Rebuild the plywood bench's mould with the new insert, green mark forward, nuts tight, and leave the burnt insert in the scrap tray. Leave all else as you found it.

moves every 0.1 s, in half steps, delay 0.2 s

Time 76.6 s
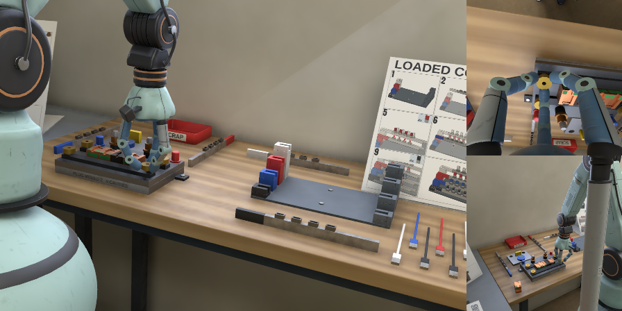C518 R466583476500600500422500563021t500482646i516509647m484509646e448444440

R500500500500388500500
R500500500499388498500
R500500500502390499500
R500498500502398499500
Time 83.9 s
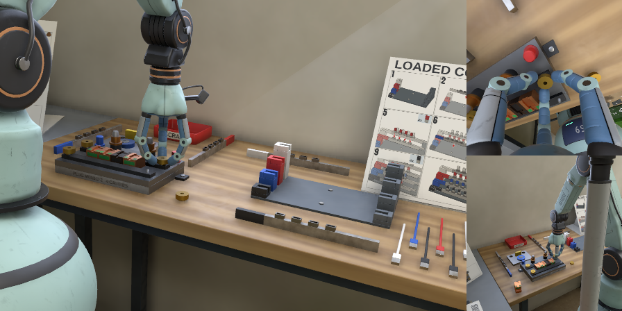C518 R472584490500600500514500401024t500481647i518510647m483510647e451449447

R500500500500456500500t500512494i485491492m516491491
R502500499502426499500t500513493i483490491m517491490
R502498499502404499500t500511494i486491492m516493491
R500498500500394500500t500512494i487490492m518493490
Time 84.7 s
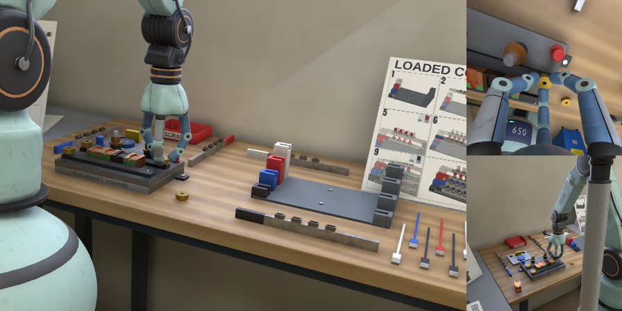C518 R472584490500600500589500454019t500483646i515509646m484508647e451448447

R501498502500388500500
R501498502500388500500
R501498502502388499500
R501498502502390499500
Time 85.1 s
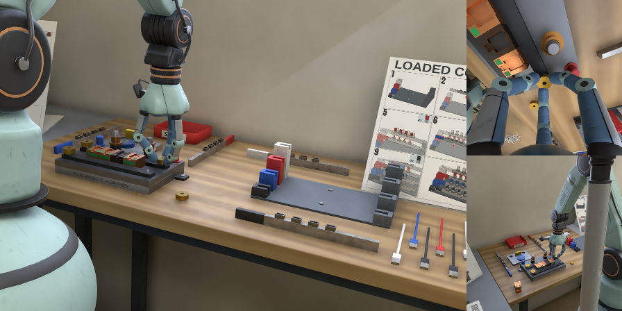C518 R472584490500600500594500534019t500483646i515509646m484508647e451449447

R501498502500388500500i483487489m522492487
R501498502500388500500
R501498502502390499500
R499498503502388499500
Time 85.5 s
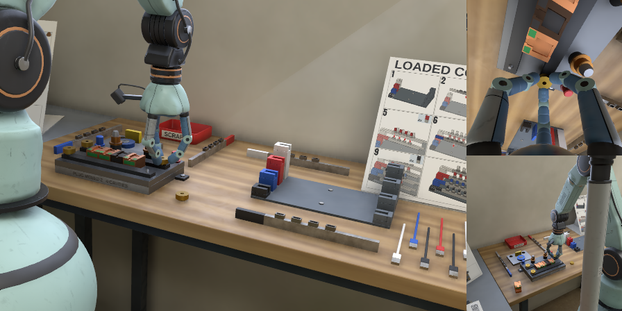C518 R472584490499600500536500593019t500483646i515509646m484508646e451448447

R499498503502386499500
R499498503502388499500
R498498501501388497500
R500498500499388498500
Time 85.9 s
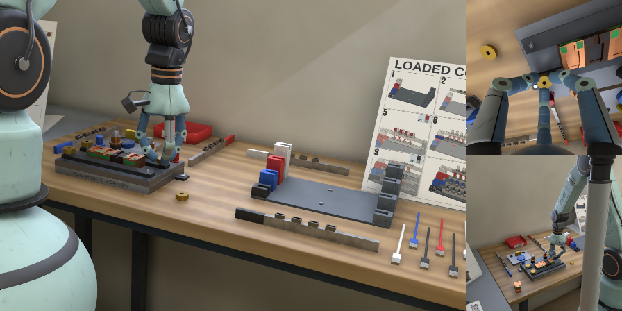C518 R472584490499600500456499590019t500483646i516508646m485508646e451448447

R500500500500388500500
R500500500502388499500
R500498500502388499500i481489489m520489488
R500498500500388500500
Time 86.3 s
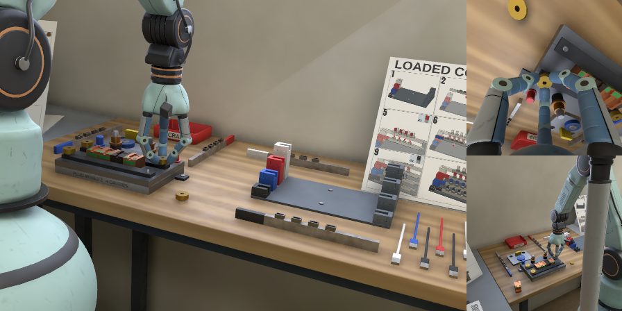C518 R472584490499600500404499527019t500483646i516508646m486509646e451449447

R500500500500388500500
R500500500502398499500
R500498500502434499500
hold
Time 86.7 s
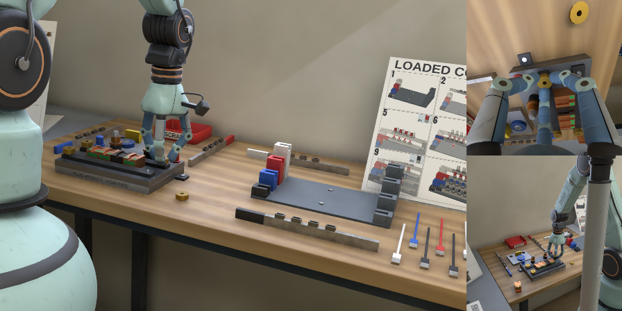C518 R472584490499600500416499446019t500483646i516509646m485509646e451449447

R500500500500496500500
hold
R500498500t500512494i486491492m516492491
R500496500500504500500t500504498i495497498m506497498
R500492500500516500500t500499500i501500500m499501500
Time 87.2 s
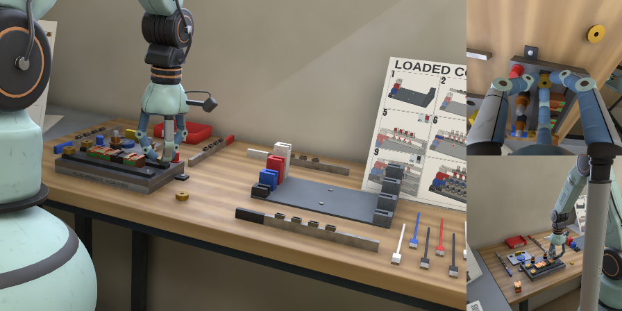C518 R472584490499600500435500424019t500483646i516509646m485509646e451448447

R500486500500554500500t500497500i503501500m498501500
R500486500500594500500t500496500i503502500m497502500
R500492500500612500500i502502500m497501500
R500498500500618500500t500497500m497501500
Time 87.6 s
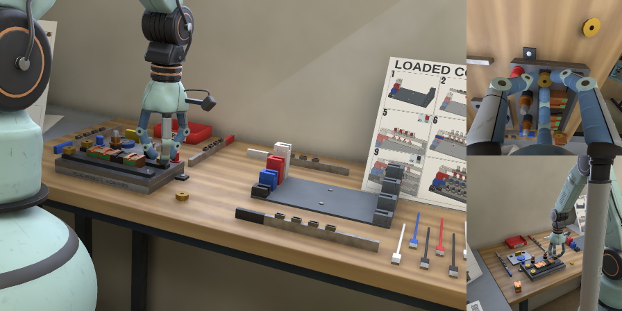C518 R472582490500600500421500438022t500482646i517509646m484510647e450448446

R500500500499618503500
R500500500499618503500
R500500500498618501500
R500500500500618500500
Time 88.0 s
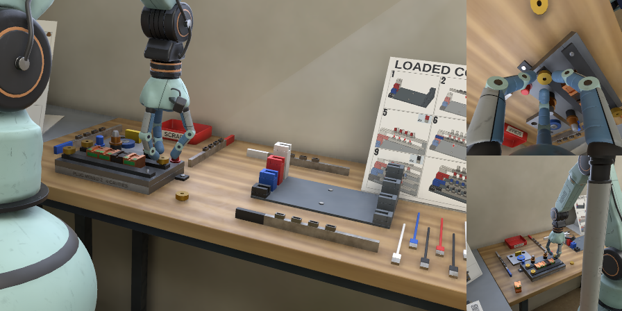C518 R472581490500600500402500520029t500477647i519511647m481511647e450447445

R500500500500616500500
R500500500501618502500
R500500500499616503500
R500500500499618503500
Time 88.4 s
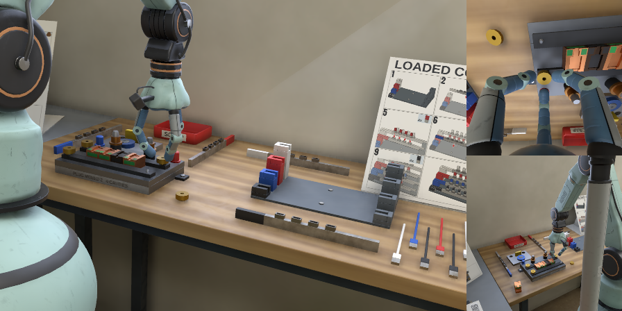C518 R472581490500600500454500589029t500477647i519511647m480511647e450447445

R500500500500618500500
R500500500500618500500
R500500500501616502500
R500500500499618503500
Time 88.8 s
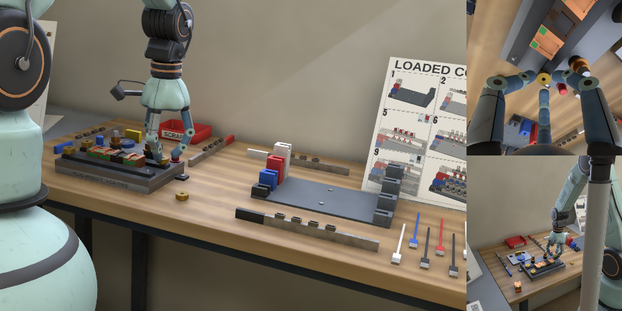C518 R472581490500600500540500592029t500477647i519511647m480511647e450447445

R500500500498618501500
R500500500500620500500
R500500500500618500500
R500500500501616502500
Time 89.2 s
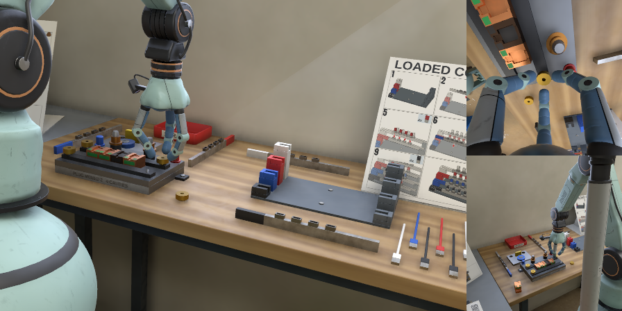C518 R472581490500600500596500527029t500477647i519511647m480511647e450447445

R500500500501618502500
R500500500500616500500
R500502500498618501500
R500506500499618503500
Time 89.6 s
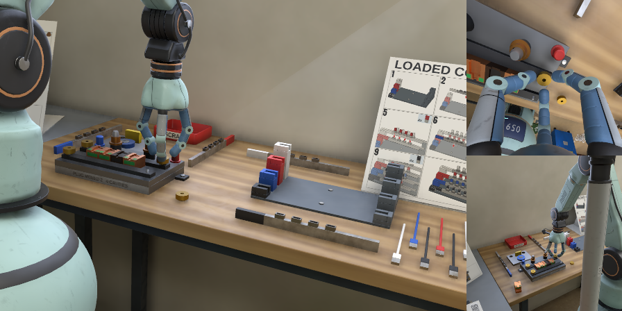C518 R472581490500600501582501443029t500477647i519511647m480511647e450447445

R500510500500616500500
R500514500500610500500
R500510500500568500500
R500504500500524500500
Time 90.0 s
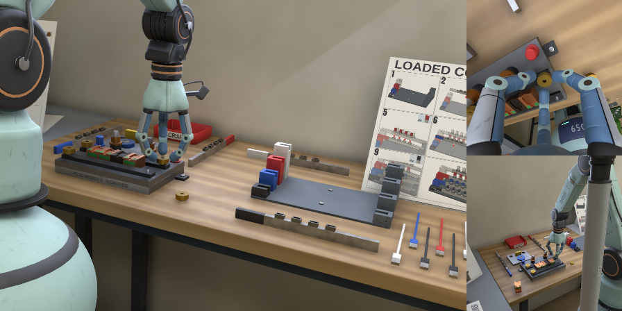C518 R472583490500600500508500400029t500477647i519511647m480511647e450448446

hold
hold
R499500498500498500500t500505500i496498500m505498500
R499500498500496500500
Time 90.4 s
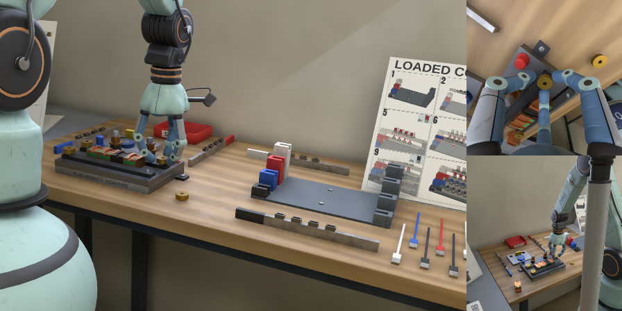C518 R472584490500600500477500403029t500477647i519511647m480511647e451448447

R500498500500490500500t500505500i496498500m505497500
R500500500500482500500t500505500i499500500m502498500
R500500500500456500500t500505497i493496496m508495496
R500500500500426500500t500511494i485490491m516491491
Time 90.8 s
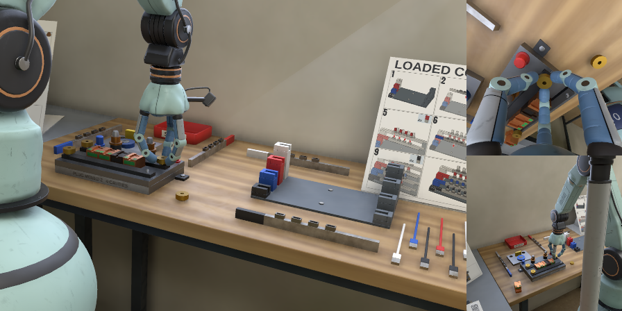C518 R472584490500600500481500402022t500481647i517510647m483510647e450448446

R500500500500404500500t500515491i480487487m522489486
R500498500502394499500i481488488m521490487
R500498500501390497500t500514493i482488489
R500498500501392497500
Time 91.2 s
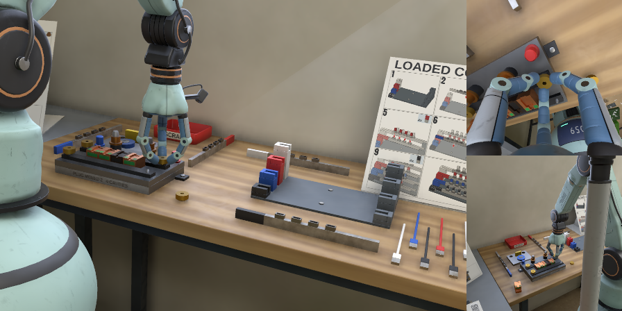C518 R472584490499600500530500405019t500483646i515509646m485508646e451448447

R500498500500388500500
R500498500500390500500
R500498500500390500500
R500498500500390500500
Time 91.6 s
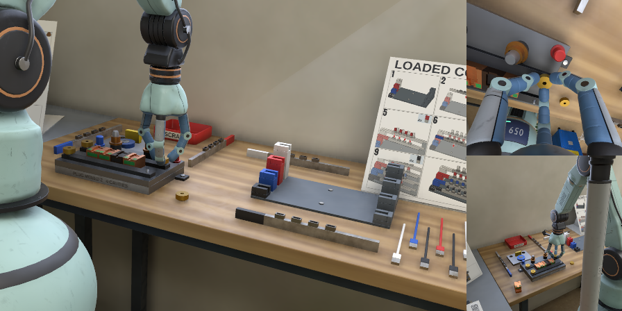C518 R472584490500600500591500458019t500483646i515509646m485508646e450448446

R501498502502390499500
R501498502502390499500
R500498500499390498500
R500498500499390498500
